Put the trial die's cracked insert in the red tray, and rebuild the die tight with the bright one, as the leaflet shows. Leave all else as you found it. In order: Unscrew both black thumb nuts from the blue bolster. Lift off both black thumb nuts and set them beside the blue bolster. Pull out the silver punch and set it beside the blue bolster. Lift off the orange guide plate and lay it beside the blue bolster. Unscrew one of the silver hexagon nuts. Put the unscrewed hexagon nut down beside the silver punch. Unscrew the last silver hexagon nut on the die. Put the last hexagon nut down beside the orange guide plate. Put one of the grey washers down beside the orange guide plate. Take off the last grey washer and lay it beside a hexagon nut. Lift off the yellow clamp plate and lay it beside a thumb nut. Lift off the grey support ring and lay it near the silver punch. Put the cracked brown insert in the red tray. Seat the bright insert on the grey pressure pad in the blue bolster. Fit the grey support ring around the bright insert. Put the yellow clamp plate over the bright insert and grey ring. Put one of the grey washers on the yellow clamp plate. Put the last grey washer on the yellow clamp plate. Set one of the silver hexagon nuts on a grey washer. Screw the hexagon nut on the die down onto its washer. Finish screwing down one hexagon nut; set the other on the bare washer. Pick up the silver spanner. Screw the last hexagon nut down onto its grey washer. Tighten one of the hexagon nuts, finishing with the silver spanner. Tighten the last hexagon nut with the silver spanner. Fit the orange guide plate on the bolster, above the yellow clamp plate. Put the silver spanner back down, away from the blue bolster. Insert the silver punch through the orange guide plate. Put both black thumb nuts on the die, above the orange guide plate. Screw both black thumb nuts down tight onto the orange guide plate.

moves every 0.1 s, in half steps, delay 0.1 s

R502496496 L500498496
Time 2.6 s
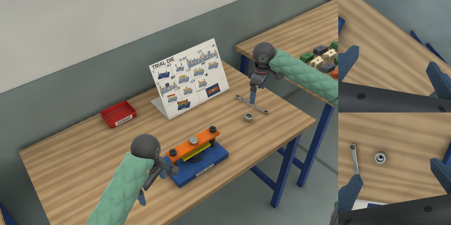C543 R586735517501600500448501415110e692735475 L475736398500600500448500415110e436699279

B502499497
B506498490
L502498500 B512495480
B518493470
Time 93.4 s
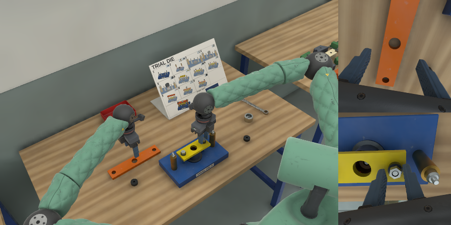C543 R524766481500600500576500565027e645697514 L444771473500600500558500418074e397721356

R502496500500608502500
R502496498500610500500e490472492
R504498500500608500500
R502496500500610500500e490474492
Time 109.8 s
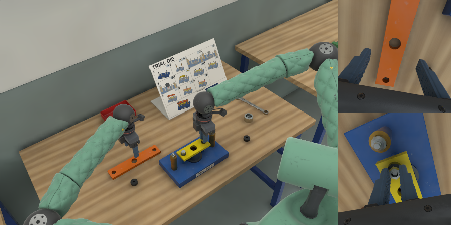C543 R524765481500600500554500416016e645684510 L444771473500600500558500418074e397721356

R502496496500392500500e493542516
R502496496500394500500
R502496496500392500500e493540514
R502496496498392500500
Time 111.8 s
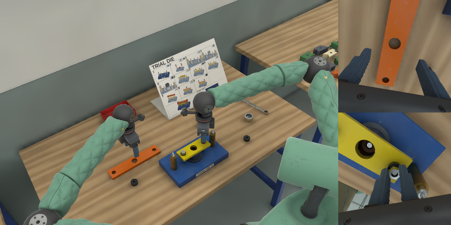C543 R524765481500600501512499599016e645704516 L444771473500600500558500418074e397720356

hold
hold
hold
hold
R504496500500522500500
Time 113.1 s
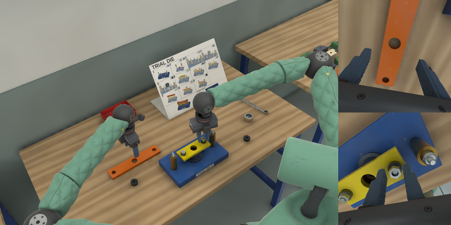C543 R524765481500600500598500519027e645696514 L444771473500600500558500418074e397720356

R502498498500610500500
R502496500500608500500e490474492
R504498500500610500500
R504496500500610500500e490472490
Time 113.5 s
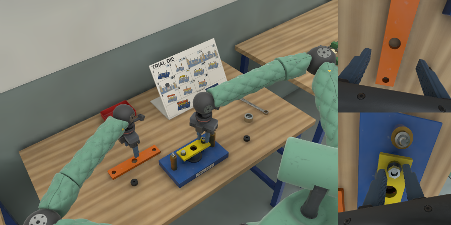C543 R524765481500600500580500440027e644689512 L444771473500600500558500418074e397720356

R502496498500606502500
R502496498500610502500e489470487
R502498498500608500500
R502496500500608500500e489470487
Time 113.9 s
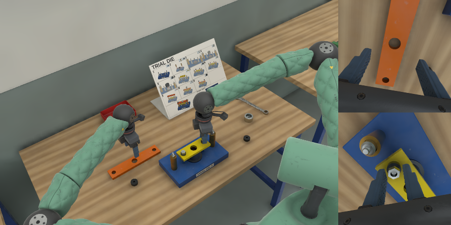C543 R524765481500600500509500400027e644681509 L444771473500600500558500418074e397720356

R504498500500608500500
R504496498500608502500e487466483
R502496498500612502500
R502496498500612500500e481462479
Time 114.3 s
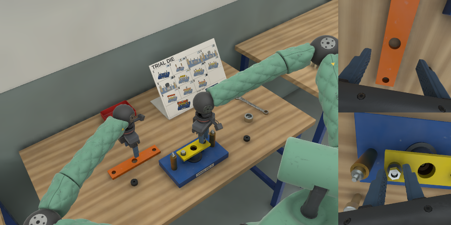C543 R524765481500600500433500426027e643672505 L444771473500600500558500418074e397720356

R502498500500612500500
R502496500500612500500e479460475
R504496500500612502500
R504496498502614502500e473454469
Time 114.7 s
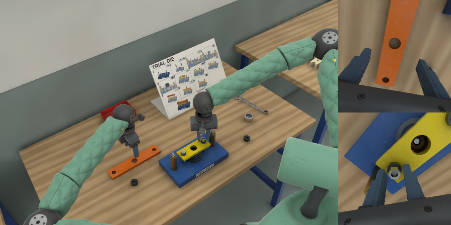C543 R524765481500600500400500503027e640662499 L444771473500600500558500418074e397721356

R504498498500588500473
R502496498500542500500
R502498500
hold
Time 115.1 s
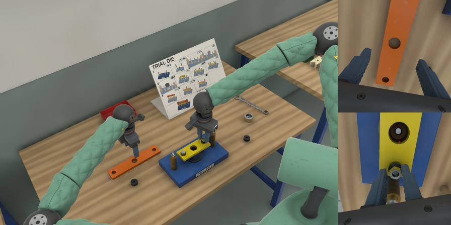C543 R524765481500600500421500561016e637654493 L444771473500600500558500418074e397720356

hold
hold
R504498498500472500500e493520514
R504498498500426500500
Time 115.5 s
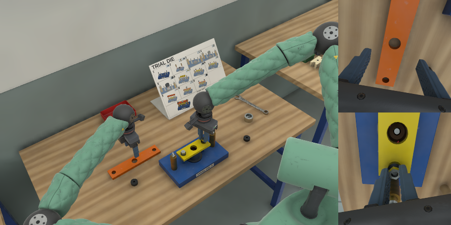C543 R524765481500600500419500559016e637654493 L444771473500600500558500418074e397720356

R504498498500396500500e508560542
R504498498500386500500
R502498498500384500500e504562538
R502498498500386498500
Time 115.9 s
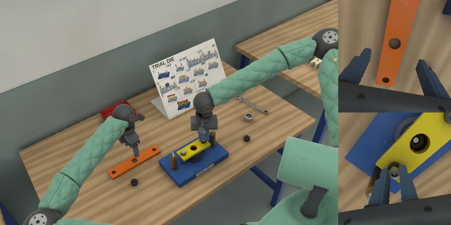C543 R524765481500600500401500486016e641663499 L444771473500600500558500418074e397720356

R502498498500386498500e499556532
R502498498500388500500e499552528
R502498498500388500500
R502498498500390498500e497552524
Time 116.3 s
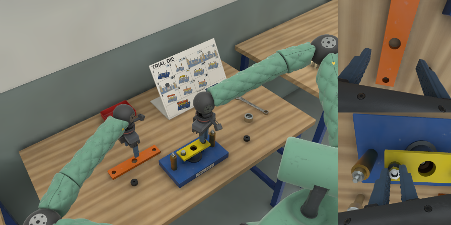C543 R524765481500600501446500416016e643673505 L444771473500600500558500418074e397720356

R502498498500392498500e495544520
R502498498500392500500
R502498498500392500500e495546520
R502498496500390498500
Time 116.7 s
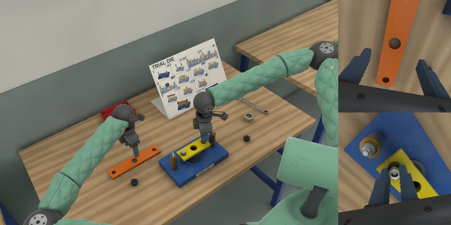C543 R524765481500600501525501403016e645682509 L444771473500600500558500418074e397720356

R500498496500390498500e493544518
R500498496498390500500e493540514
R502498496498390500500
R502498496500394500500e493540514
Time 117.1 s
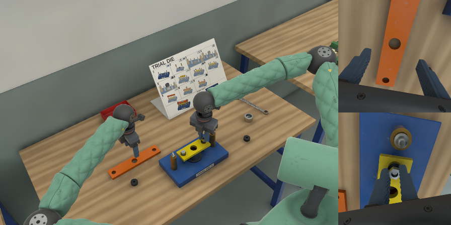C543 R524765481500600501589500455016e645689512 L444771473500600500558500418074e397721356

R502498496498394500500
R502498496498392500500e493538512
R502498496500390500500
R502498496500392500500e492536510
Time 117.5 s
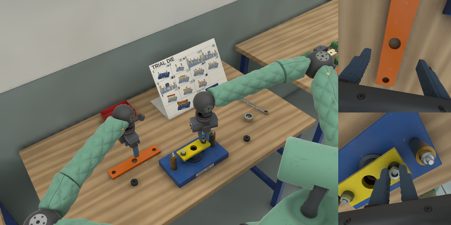C543 R524765481500600501594500535016e645696514 L444771473500600500558500418074e397720356

R502498496498392498500
R502498496500392498500e492534510
R502498496500392500500
R502498496498420500500e494524506
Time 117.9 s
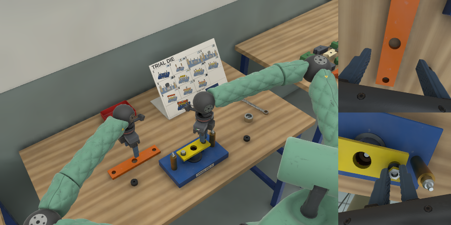C543 R524765481500600501538499593016e645702516 L444771473500600500558500418074e397720356

R502498496500464500500
R502498496500492500500
hold
R502498498500500500500
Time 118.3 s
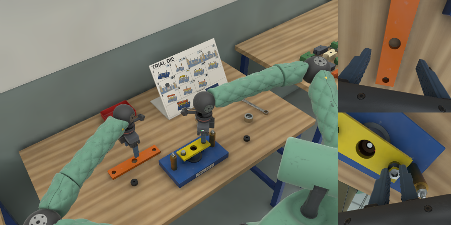C543 R524765481500600501512499599016e645704516 L444771473500600500558500418074e397721356

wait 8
R502498498500500500511
hold
hold
hold
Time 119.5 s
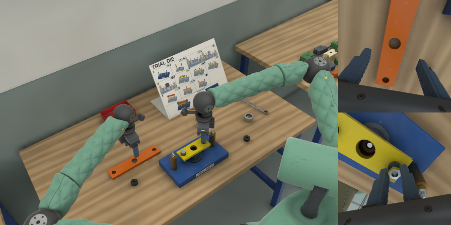C543 R524765481500600501512499599027e645704516 L444771473500600500558500418074e397721356

R504496500500514500500
R504496498500554500500
R502498498500590500500e494486498
R502498498500604502500
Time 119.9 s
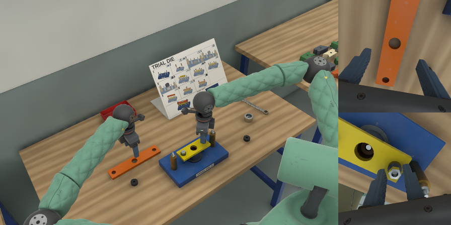C543 R524765481500600501530499595027e645704516 L444771473500600500558500418074e397721356

R502496498500608502500e494478494
R504498498500610500500
R502494498500612500500e492478494
R502498500500612502500e494478494
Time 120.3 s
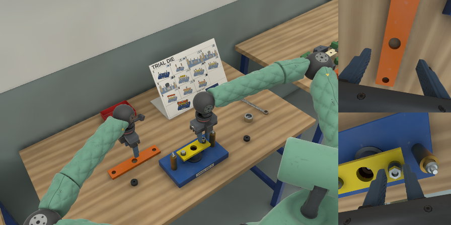C543 R524765481500600500590500544027e645698515 L444771473500600500558500418074e397721356

R502496500500608502500
R504498498500608500500e492478494
R502496500500600500473
R502496498500558500500
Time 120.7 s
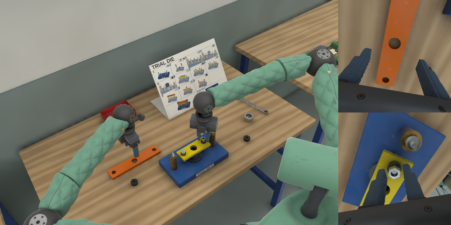C543 R524765481500600500592500461027e645691513 L444771473500600500558500418074e397721356

hold
hold
hold
hold
R504498500500490500500e494506502
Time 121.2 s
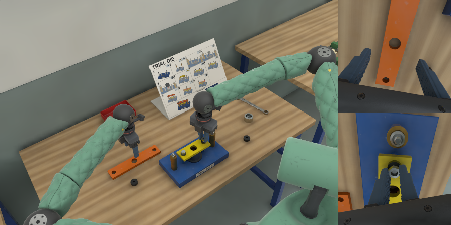C543 R524765481500600500579500439016e645689512 L444771473500600500558500418074e397721356

R504498500500450500500e494518506
R504498500500408500500
R504498500500392500500e495538514
R502496498500390500500
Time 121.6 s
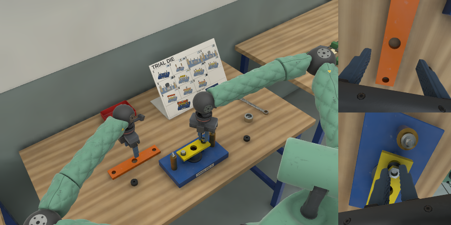C543 R524765481500600500596500471016e645692513 L444771473500600500558500418074e397721356

R502494498500392500500e492534510
R502494498500392500500
R502492500500428500500e494520506
R502496498500472500500e494510504
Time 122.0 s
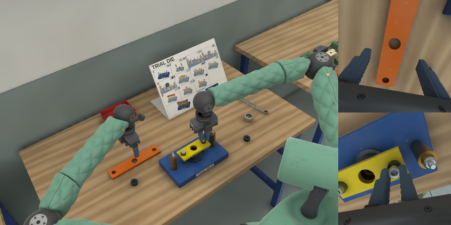C543 R524764481500600500586500552016e645699515 L444771473500600500558500418074e397721356

hold
R502498498
R502496500
R502484500 L504478500500504500500
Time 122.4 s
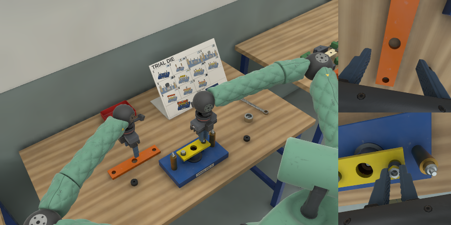C543 R524764481500600500579500562016e645699515 L444771473500600500558500418074e397721356

R502466500 L504456498500510502500
R504454506500512500500 L516438497500542502500
R507448520500526500500e506478494 L532424493500582500460e509478522
R510458552500542500500e516482495 L554432492500602500460e509480528
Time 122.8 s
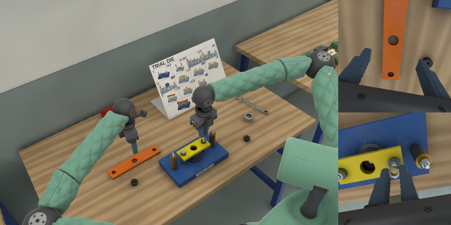C543 R524757482500600500583500556016e646696514 L446761473500600500537500407074e398718356

R512476585502556500500e522496497 L575454489500606500460e508490536
R516496601500562500500e522506501 L587476490500606500477e512498543
R514508603500562502500e518510503 L591490488498604500500e510502544
R514520601502564500500e510514504 L593496486498604500500e512504549
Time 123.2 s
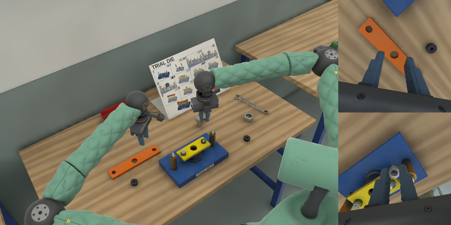C543 R527753501500600499599500517016e652693513 L463753471500600500458500409034e399715362

R514528597502564500500e506520506 L593496484500606500500e514506549
R512536593502564500500e502524506 L591496484500604500500e512508553
R514542595502566500500e496526508 L595496484500608500500e515508559
R512554587502564500500e492530510 L591498486500602500500e519508561
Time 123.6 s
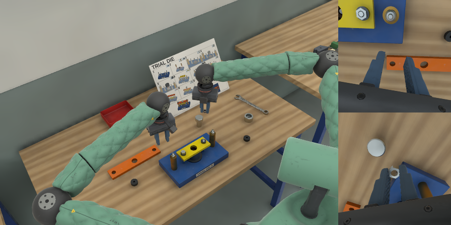C543 R529761523500600499595499467016e655696513 L483752468500600500405500469032e402715371

R511566577502562502500e487536511 L587498488500596500500e521508561
R509578562502564502500e485540511 L573498489500580500500e520510555
R508584542502560500500e483542511 L550498492500556500500e514508541
R505578522502540500500e483540511 L526496495500530500500
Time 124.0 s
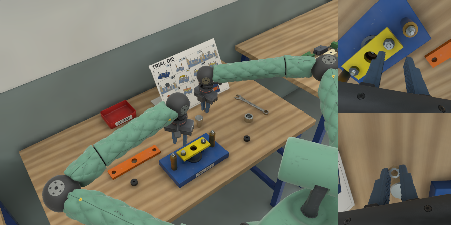C543 R532777539500600500568500427016e655702515 L500752465499600501406499534032e406715383

R502564510500518500500e479540511 L510496496500510500500
R500546502e482534509
R500530498e488522505 L500498498
R500514498
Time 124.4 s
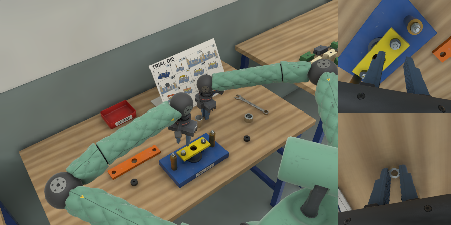C543 R532791541500600500558500418016e653708517 L502752465499600501409499542032e407715385

R500504498500500502516
hold
hold
R502496498
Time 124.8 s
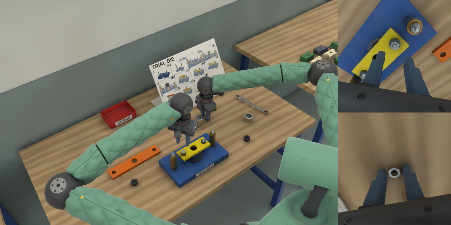C543 R532792541500600500558500418032e653709517 L502752465500600501409499542032e407715385

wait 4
R500496498
hold
hold
R500484498 L502516496
R502466498 L500536494498500498500
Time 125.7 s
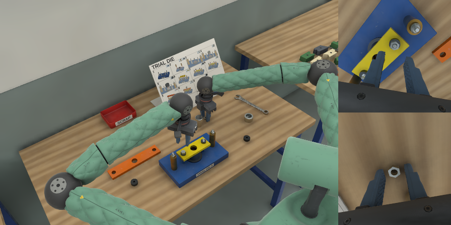C543 R532792541500600500558500418032e653709517 L502753465500600501409499542032e407715385

R502448498 L500548496
R500436498 L500550496500500500500
R500434500e488476495 L500540498
R502436498e488474495 L502526498
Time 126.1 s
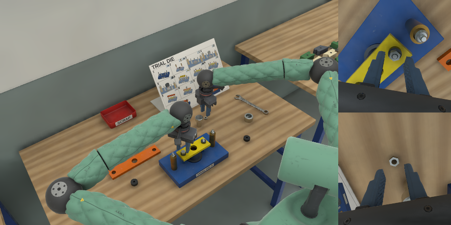C543 R531780541499600500558500418032e654706516 L501764464500600500409500542032e406721385

R502450496 L502510498
R502466498 L502500498500500500468
R502482500
hold
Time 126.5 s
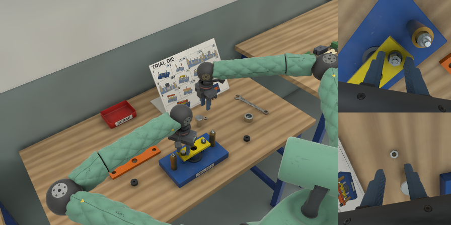C543 R531771541499600500558500418032e655700515 L501766464500600500409500542032e405723384

hold
hold
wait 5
L502496498500492500500
L502496498500454500500e502498504
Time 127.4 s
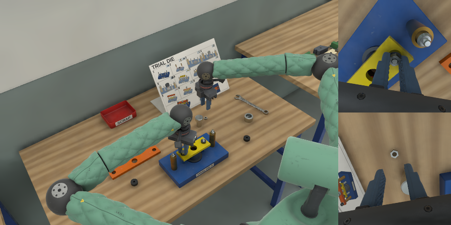C543 R531771541500600500558500418032e655700514 L501766465500600500409500542016e405723384

L502496498500412500500
L502496498500394500500e502492502
L502496498500390500500
L502496498500392500500e506486504
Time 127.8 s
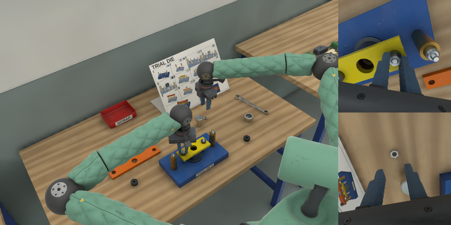C543 R531771541500600500558500418032e655700515 L501766465500600500401500488016e405720384

L502496498500390500500
L504496498500392500500
L504496498500388500500e504492506
L504496498500388500500
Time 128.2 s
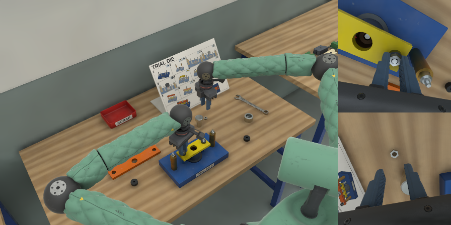C543 R531771541500600500558500418032e655700514 L501766465500600500442500419016e405717383

L504496500500390500500e504486504
L504496500500390500500
L504496500500390500500
L504496500500390500500e504486504
